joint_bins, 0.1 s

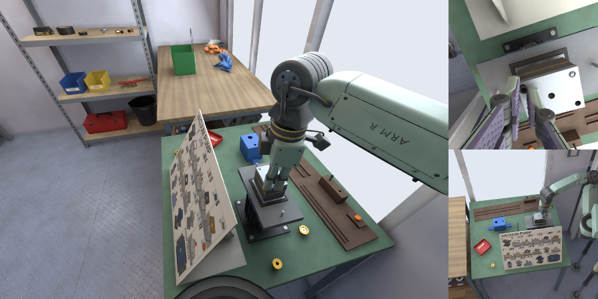R joints 94 111 -62 128 -56 97 134, 519 -116 231, 0 0 -100, 100 -5 0, 8. Torso joints 610. Base. Head 0 42. Camera 239 0 586, 74 0 -67, 0 -100 0

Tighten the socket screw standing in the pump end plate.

129 127 128 129 128 128 165 1 129 128 128 128 128 128
